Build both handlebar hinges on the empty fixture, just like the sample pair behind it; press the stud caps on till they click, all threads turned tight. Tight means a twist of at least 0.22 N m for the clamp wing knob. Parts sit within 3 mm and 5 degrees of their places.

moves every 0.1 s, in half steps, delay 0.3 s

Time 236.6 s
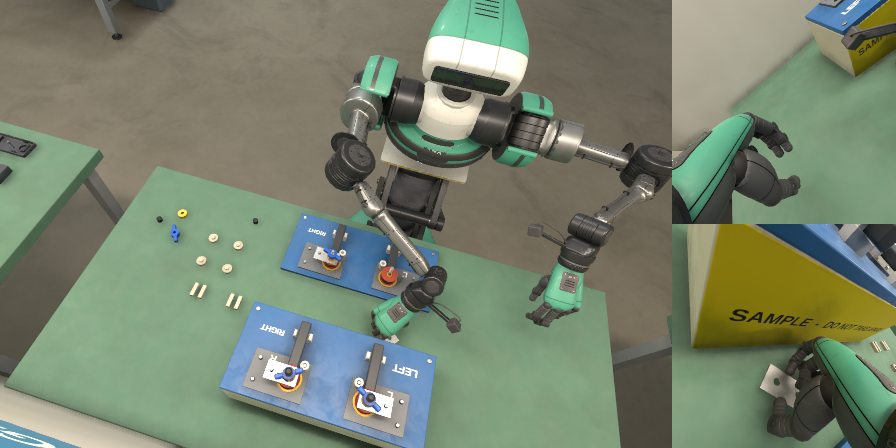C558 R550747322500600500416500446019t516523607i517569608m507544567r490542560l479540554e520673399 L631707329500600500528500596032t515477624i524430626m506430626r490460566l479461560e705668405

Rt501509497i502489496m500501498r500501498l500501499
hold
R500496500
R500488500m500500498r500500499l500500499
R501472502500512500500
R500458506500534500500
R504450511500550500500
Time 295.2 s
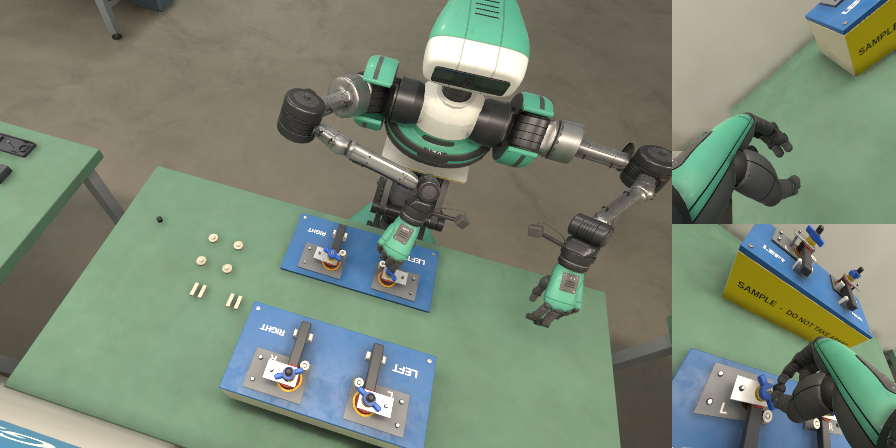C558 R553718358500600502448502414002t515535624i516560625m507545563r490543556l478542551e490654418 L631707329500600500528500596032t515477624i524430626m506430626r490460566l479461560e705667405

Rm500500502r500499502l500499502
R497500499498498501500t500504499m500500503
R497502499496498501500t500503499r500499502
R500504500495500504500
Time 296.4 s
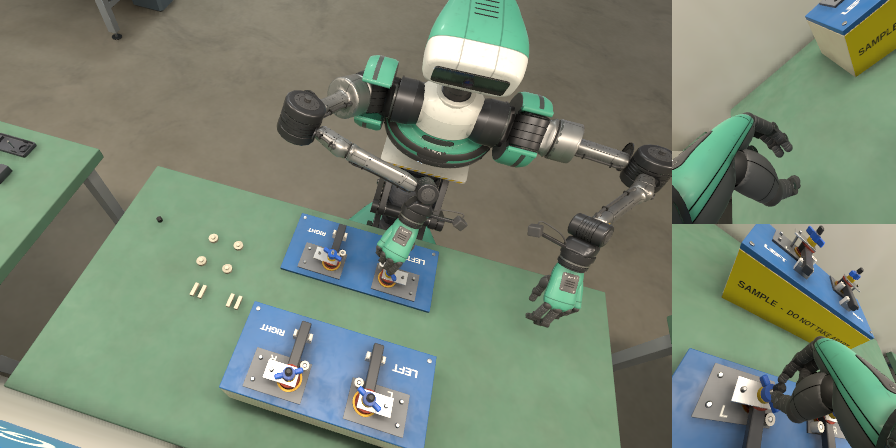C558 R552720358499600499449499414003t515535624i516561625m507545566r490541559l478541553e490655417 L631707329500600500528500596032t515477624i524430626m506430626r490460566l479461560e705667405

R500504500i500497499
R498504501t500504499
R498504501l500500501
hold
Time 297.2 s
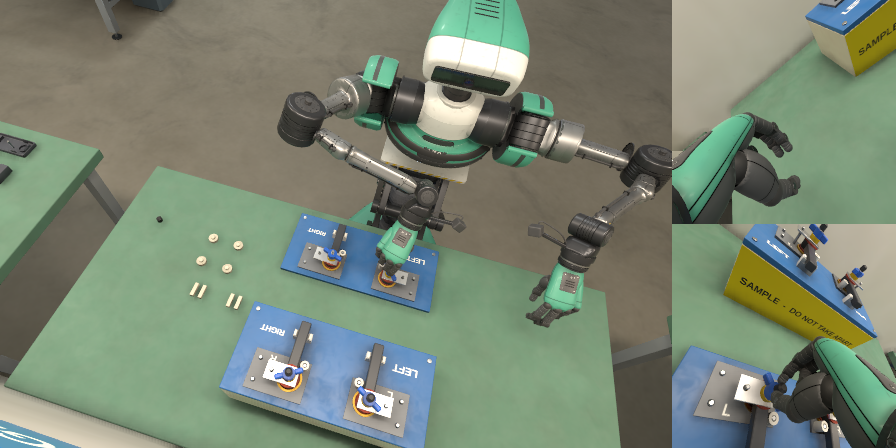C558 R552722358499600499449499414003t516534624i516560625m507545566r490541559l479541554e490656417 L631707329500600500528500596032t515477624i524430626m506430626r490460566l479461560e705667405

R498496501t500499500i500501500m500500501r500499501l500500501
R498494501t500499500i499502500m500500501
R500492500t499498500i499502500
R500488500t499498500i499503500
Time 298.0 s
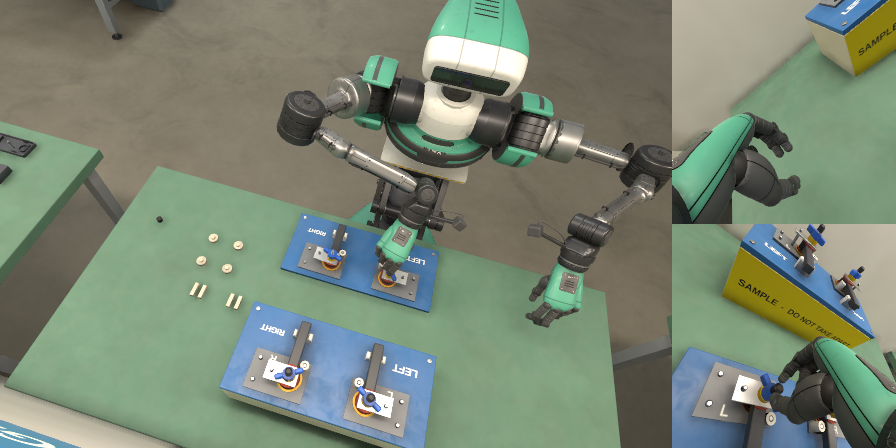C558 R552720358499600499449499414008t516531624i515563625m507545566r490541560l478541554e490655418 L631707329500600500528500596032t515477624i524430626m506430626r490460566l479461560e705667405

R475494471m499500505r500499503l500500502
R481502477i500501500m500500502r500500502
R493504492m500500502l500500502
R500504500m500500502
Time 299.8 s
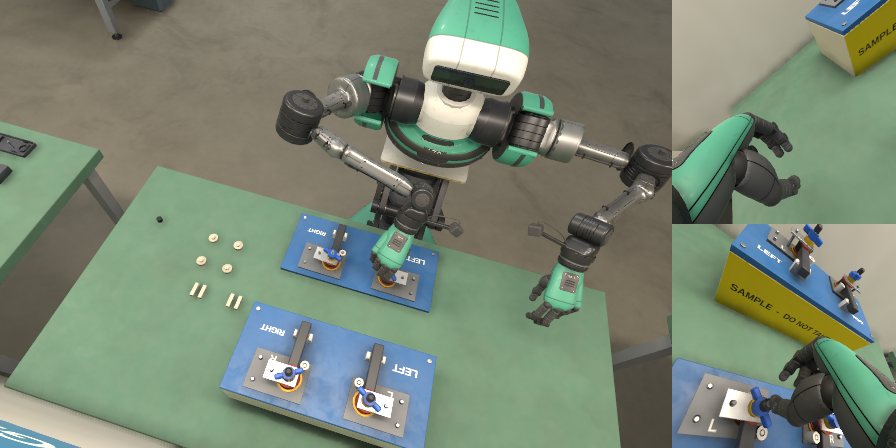C558 R549719354500600501448501415010t515530624i516565625m506543574r490540566l479540559e489656418 L631707330500600500528500596032t515477624i524430626m506430626r490460566l479461560e705667405

R497512499t500497502
R496504499
R498496501t500496501
R498490501e501488504
R501490502
R501494502500500500500t500501500
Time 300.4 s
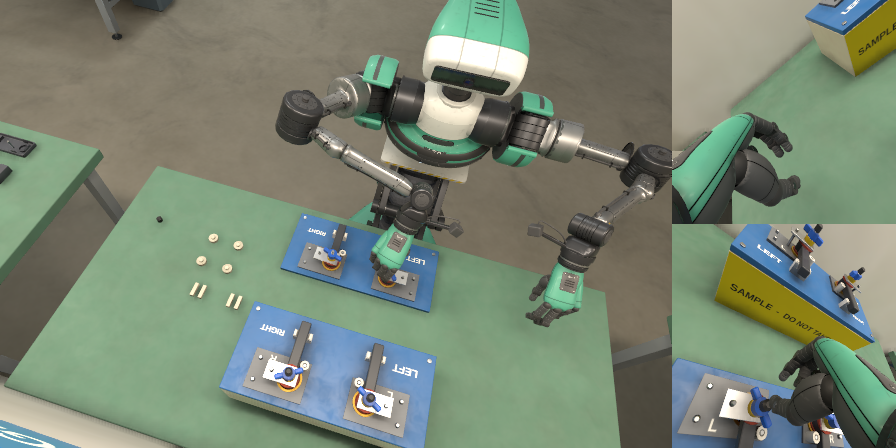C558 R548718354500600502448502415011t515528625i516565625m506543574r490540566l479540559e489655418 L631708329500600500528500596032t515477624i524430626m506430626r490460566l479461560e705667405

hold
hold
Rt500501499
hold
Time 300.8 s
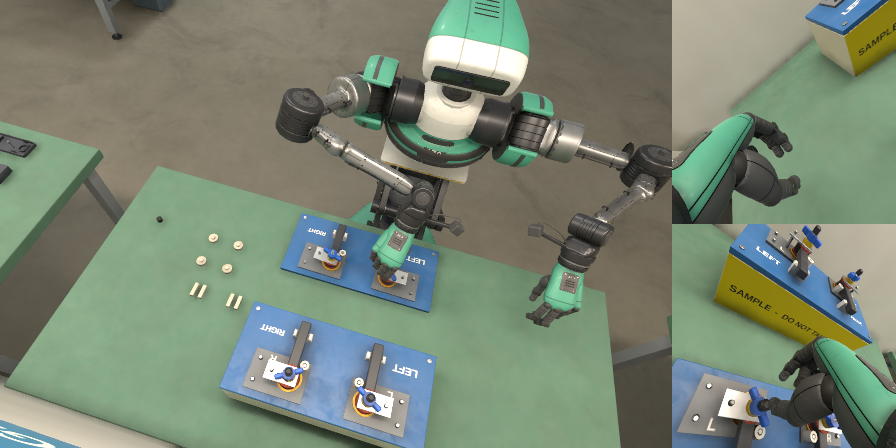C558 R549717354500600502448502415012t515527625i516565625m506543574r490540566l479540559e489654418 L631707329500600500528500596032t515477624i524430626m506430626r490460566l479461560e705667405

R500496500t500494500i499506501
R500492500t500491500i500509500
R500484500i500507500
R500478500
R481474507500504500500
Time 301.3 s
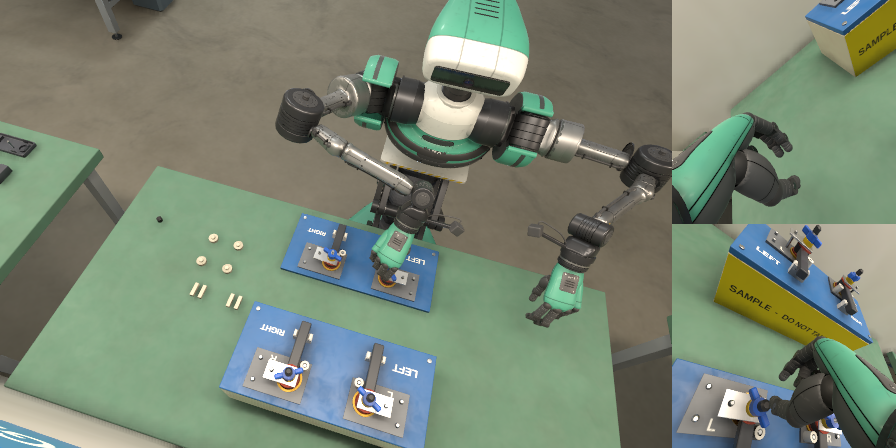C558 R549717354500600502448502415016t515525624i515569626m506543574r490540566l479540559e489654419 L631707329500600500528500596032t515477624i524430626m506430626r490460566l479461560e705667405

R449470516500510500500
R413478525500516500500
R390492531500520500500
R378506533500524500500
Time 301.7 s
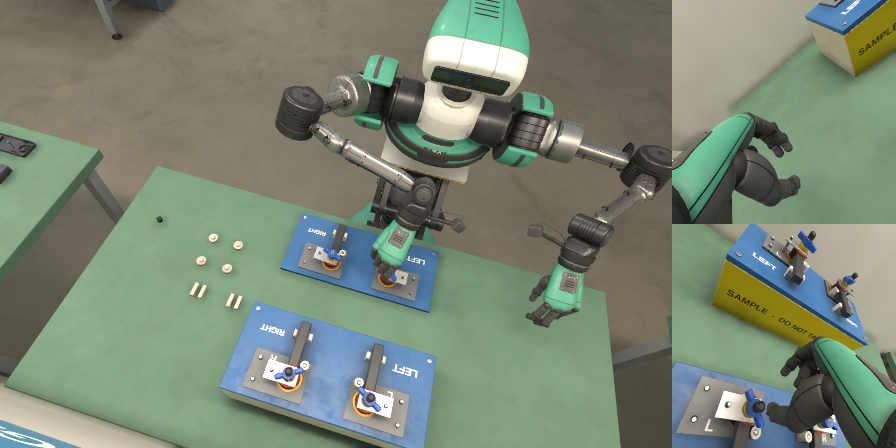C558 R546712354500600502446502416024t515519624i515574625m506543574r490540566l479540559e486652422 L631707329500600500528500596032t515477624i524430626m506430626r490460566l479461560e705667405

R376512534500524500500e440522581
R376516534500524500500e448520585
R376514534501522502500
R377514536501522502500
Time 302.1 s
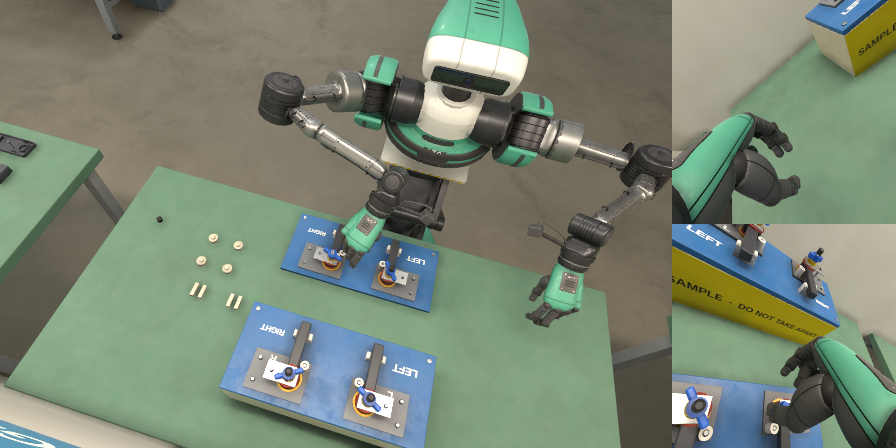C558 R523711361501600501434502425024t515519624i515574625m506543574r490540566l479540559e473656438 L631707329500600500528500596032t515477624i524430626m506430626r490460566l479461560e705667406

R374514535501524502500
R376516534500524500500
R376514534500522500500
R376514534501522502500
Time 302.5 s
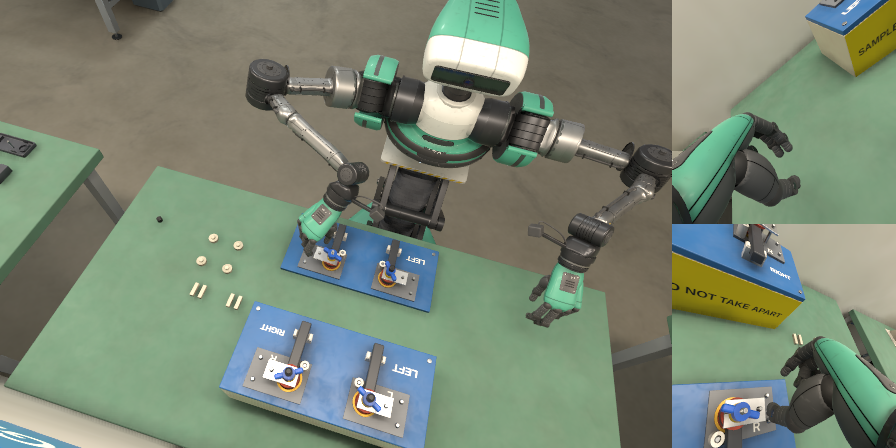C558 R497714369501600501423501436024t515519624i515574625m506543574r490540566l479540559e465663456 L631707329500600500528500596032t515477624i524430626m506430626r490460566l479461560e705667406

R376514534499524503500
R376516534499524503500
R376514534501524502500
R376514534501522502500
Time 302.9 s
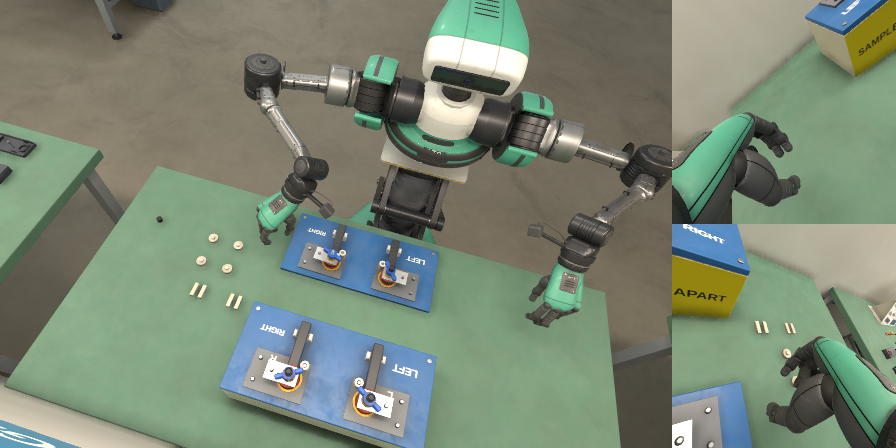C558 R471717376501600501413502450024t515519624i515574625m506543574r490540566l479540559e462670470 L631707329500600500528500596032t515477624i524430626m506430626r490460566l479461560e705667406

R376514534500522500500
R377514536498524501500
R377514536499524503500
R376514534499522503500
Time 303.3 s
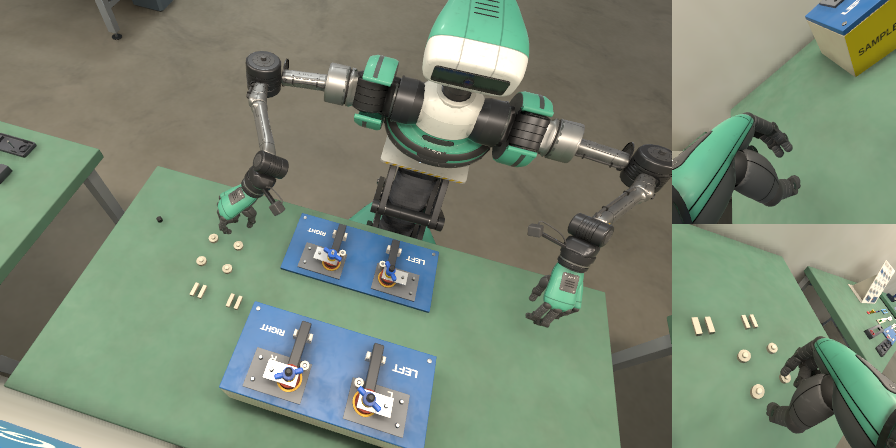C558 R445721384501600501406501465024t515519624i515574625m506543574r490540566l479540559e462674479 L631707329500600500528500596032t515477624i524430626m506430626r490460566l479461560e705667406

R376516532501522502500
R377516531501524502500
R379518531499524503500e497490474
R391526529499522503500e497488467
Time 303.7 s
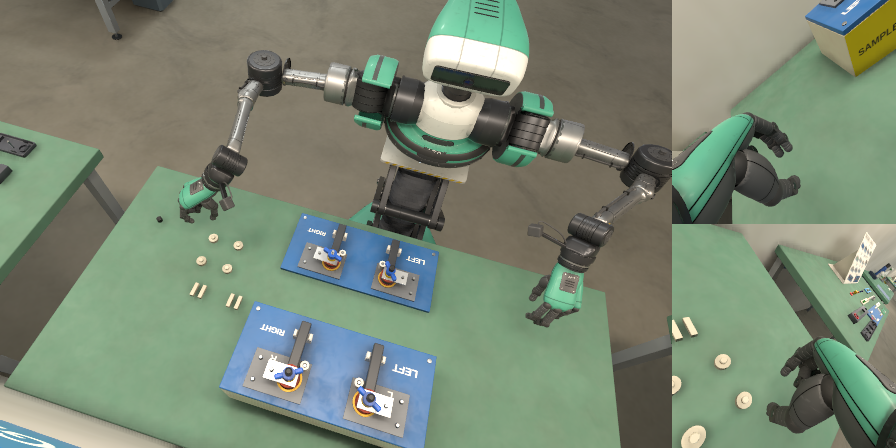C558 R419724392501600501402501481024t515519624i515574625m506543574r490540566l479540559e462675480 L631707329500600500528500596032t515477624i524430626m506430626r490460566l479461560e705667406

R413536523499518503500e497490463
R442538515499512503500
R474528503
R495516498
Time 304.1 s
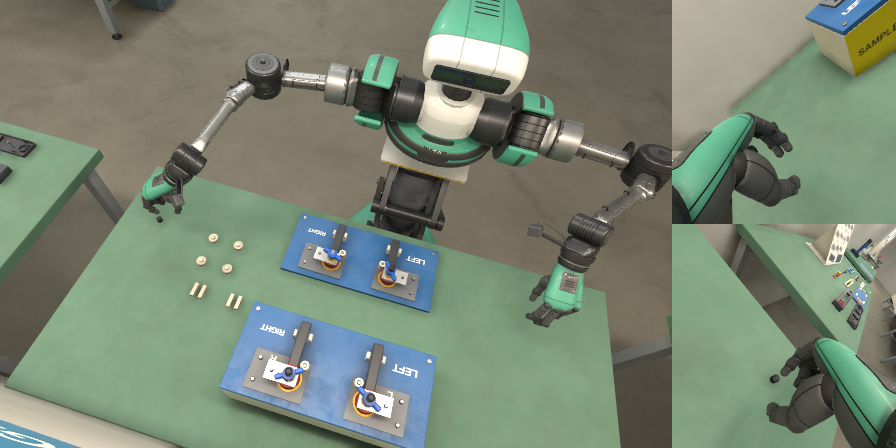C558 R395729399501600501400501497024t515519624i515574625m506543574r490540566l479540559e462673473 L631707329500600500528500596032t515477624i524430626m506430626r490460566l479461560e705667406

hold
hold
hold
hold
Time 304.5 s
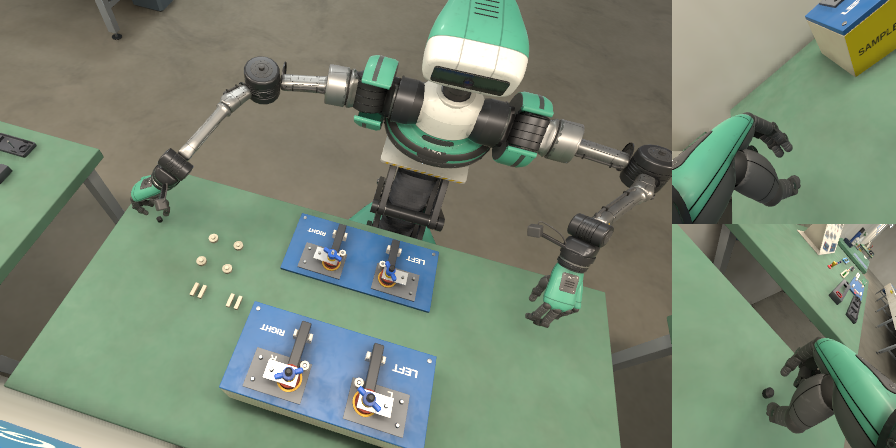C558 R390734400500600500400500501024t515519624i515574625m506543574r490540566l479540559e462674471 L631707329500600500528500596032t515477624i524430626m506430626r490460566l479461560e705667405

R502514499t500506500i500496500
R502530499
R500536500t500505500i500496500
R500530500t500504500i500496500
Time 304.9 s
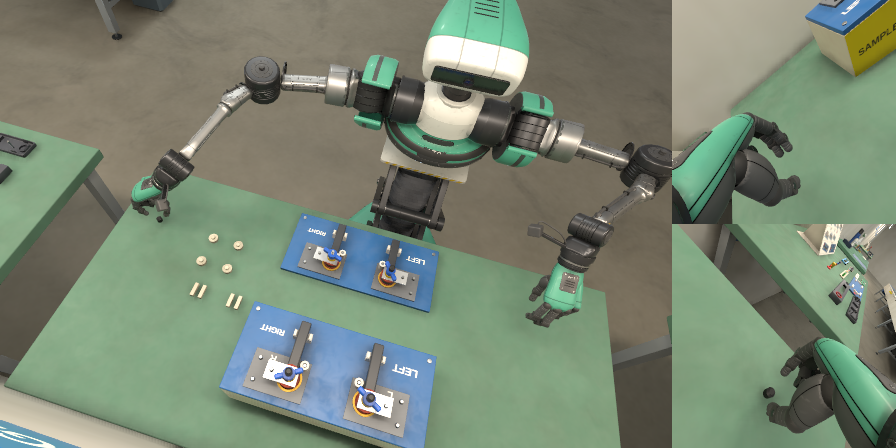C558 R390735400500600500400500501024t515519624i515574625m506543574r490540566l479540559e462674471 L631707329500600500528500596032t515477624i524430626m506430626r490460566l479461560e705667405

R500516500t500504500i500496500
Ri500496500
Rt500504500i500496500
Rt500504500i500496500
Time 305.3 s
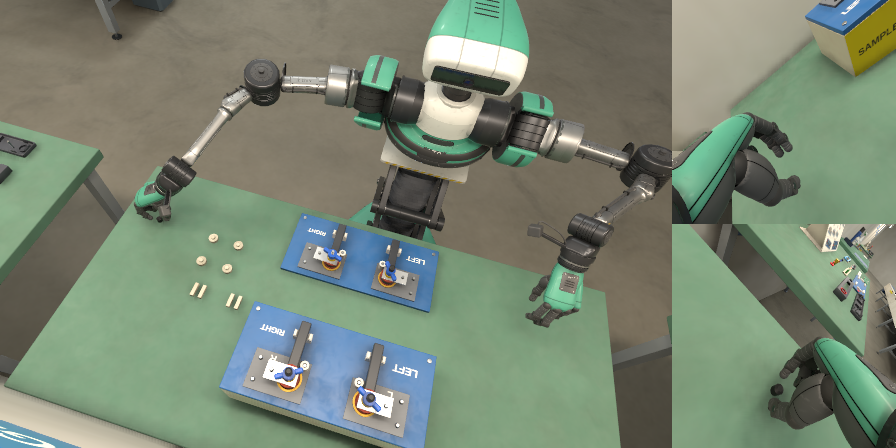C558 R390741400500600500400500501015t515526624i516568625m506543574r490540566l479540559e462675469 L631707329500600500528500596032t515477624i524430626m506430626r490460566l479461560e705667405

Rt500504500i500495500
Rt500504500i500495500
Rt500504500i500495500
Rt499504500i500495500
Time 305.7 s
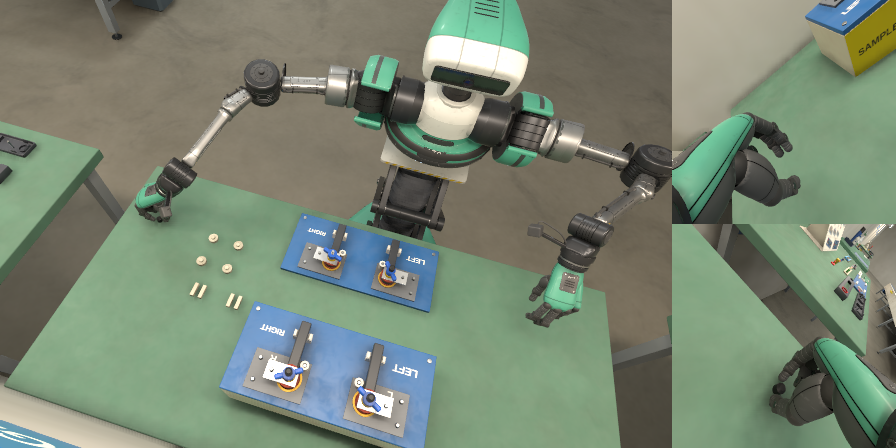C558 R390741400500600500400500501007t515531624i516563625m506543574r490540566l479540559e462675469 L631707329500600500528500596032t515477624i524430626m506430626r490460566l479461560e705667405

Rt500503499i501496499r500500499
Rt500507498i501492497m500500497r500500497l500500498
Rt501510496i501490496
Rm500500497r500500497l501500497
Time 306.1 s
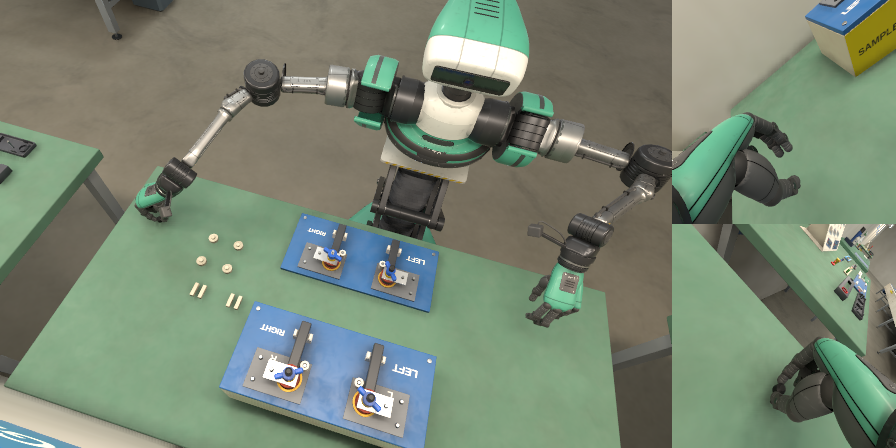C558 R390741400500600500400500501003t515533625i515560626m506543574r490540566l479540559e462675469 L631707329500600500528500596032t515477624i524430626m506430626r490460566l479461560e705667405

Rt502511497i502490497m500500497r500500497
Rt501507498i501493498m500500497r500500497l501501498
R500498500t501505499i501495499m500500497r500500497l500500498
R500488500m500500497r500501498l500500498
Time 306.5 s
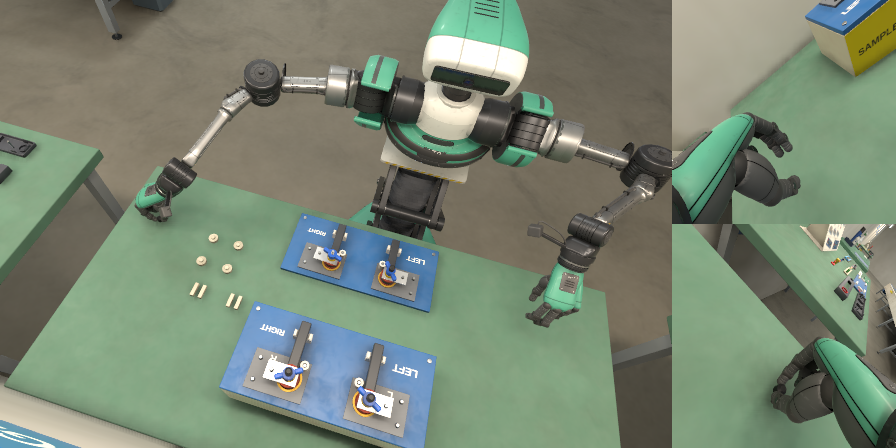C558 R390741400500600500400500501002t515534624i516558625m506544571r490540563l479540557e462675469 L631707329500600500528500596032t515477624i524430626m506430626r490460566l479461560e705667405

R506474500l500500499
R530460494500496500500r500502499
R557452488500492500500
R586456480500488500500
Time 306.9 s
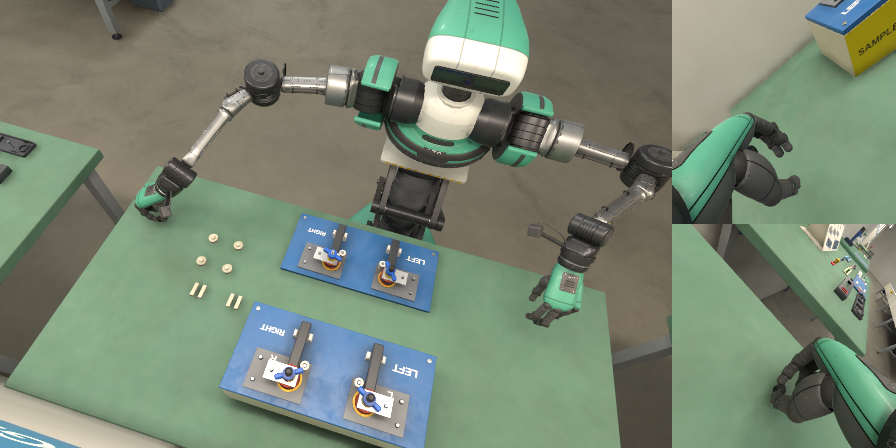C558 R390740400500600500400500501003t515534624i516559626m506544567r490540560l479540554e462675470 L631707329500600500528500596032t515477624i524430626m506430626r490460566l479461560e705667405

R606466477502488499500t501508498i501493498
R616474473501486497500t501509498i501492497m500501499r499501499l500501499
R618478473501486497500t501510497i501491497m500501498r499501498l500501498
R618480473501486497500t501511497i501490497m500500497
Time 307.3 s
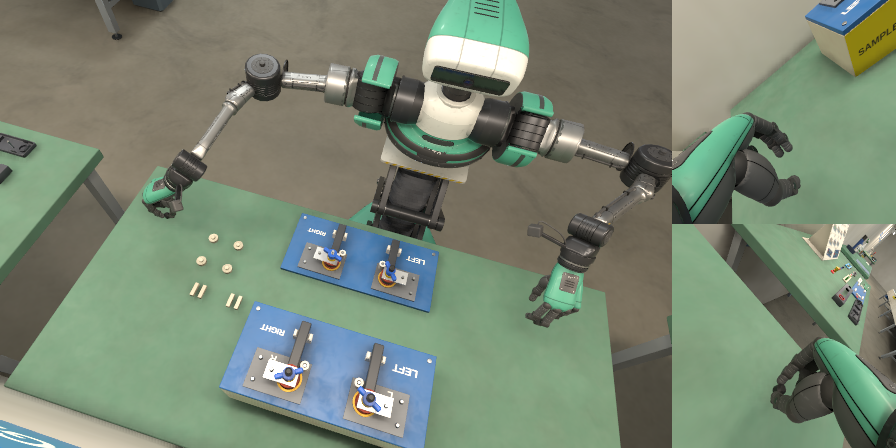C558 R403731396499600500400499495003t515534624i516559626m507544567r490542559l479540554e462675478 L631707329500600500528500596032t515477624i524430626m506430626r490460566l479461560e705667405

R620480472501486497500t501512496i502489496m500500498r500501498l500501498
R620480472501486497500m500500498
R620480472501486497500
R620480472501486497500e498480471
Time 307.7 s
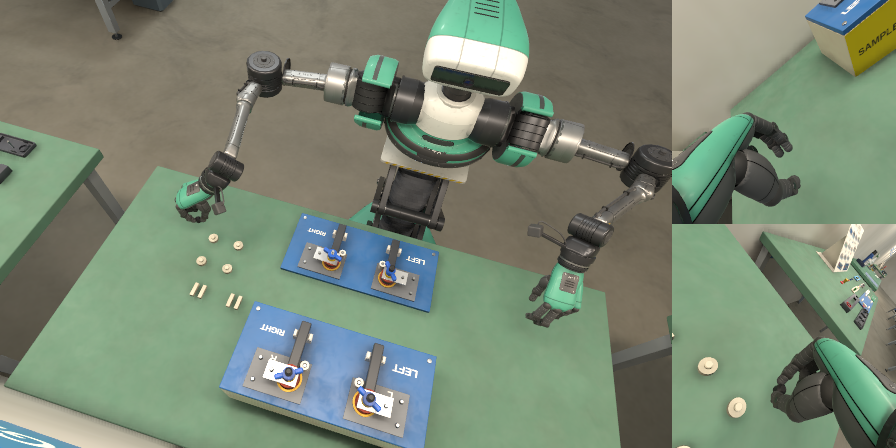C558 R427726390500600500401500485002t515535624i516559626m507545564r490543557l478541552e462675480 L631707329500600500528500596032t515477624i524430626m506430626r490460566l479461560e705667405

R618480473502486499500e497476463
R618480473502486499500e501472455 Le498498501
R618482474501486497500e504474447
R617478471501486497500e507470442
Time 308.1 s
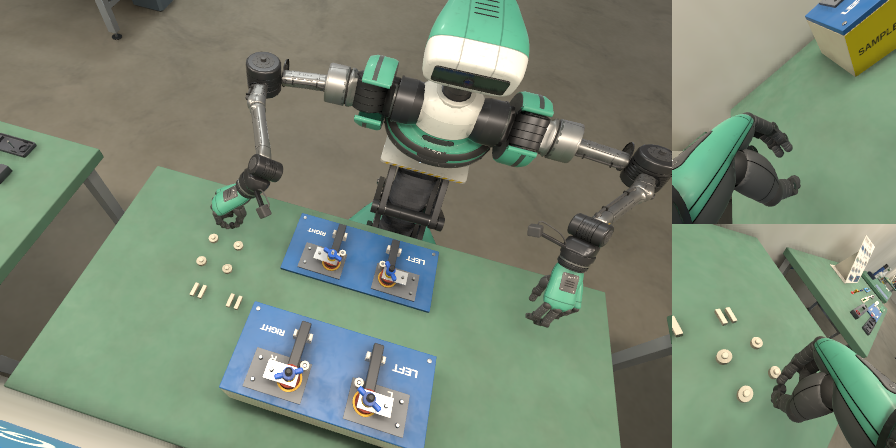C558 R452722384500600501403500475002t515535624i516559625m507545563r490543556l478542551e462672474 L631707329500600500528500596032t515477624i524430626m506430626r490460566l479461560e705666406

R617478471501486497500e510466435
R618480473500486500500e518464426
R618480474500486500500e523462424
R618484474501486497500e529464421
